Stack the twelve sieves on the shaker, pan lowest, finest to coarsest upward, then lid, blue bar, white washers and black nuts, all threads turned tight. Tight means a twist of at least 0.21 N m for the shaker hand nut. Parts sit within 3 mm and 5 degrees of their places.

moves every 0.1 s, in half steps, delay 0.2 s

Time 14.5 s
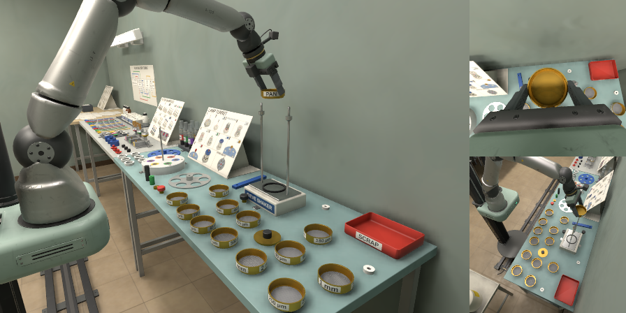C517 R525526508543586527554500416078e426457439

R474596483499496503500
R491602494499496503500
R500608500500496500500
R501608502500494500500
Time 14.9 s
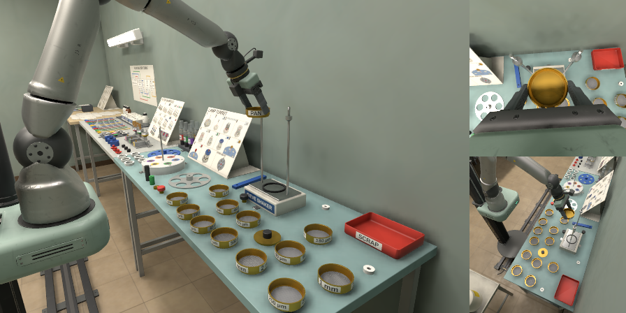C517 R516544502542586528556500417078e426456438

R501604502
R503604501500496500500
R505606504500496500500
R511604505500496500500
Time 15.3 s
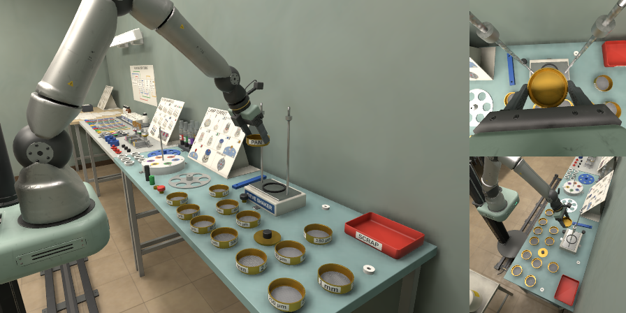C517 R517568502540587529559500419078e437463443

R524598515500496500500
R538588525500496500500
R550568531
R554548534
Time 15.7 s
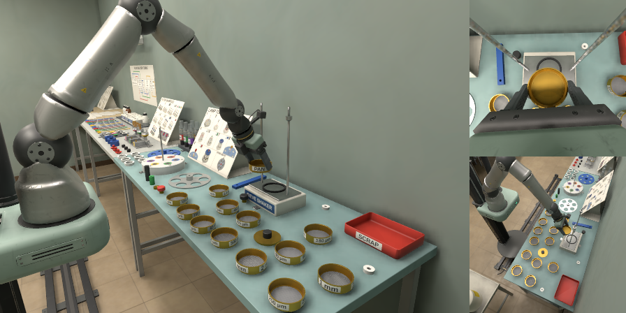C517 R521590504539587530561500421078e450475450

R540532524
R522526514
R509520506
R502518503
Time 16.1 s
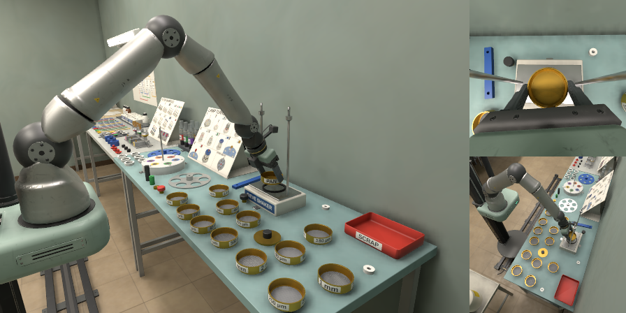C517 R531601511539587531562500421078e457486455

R500510500
hold
hold
hold
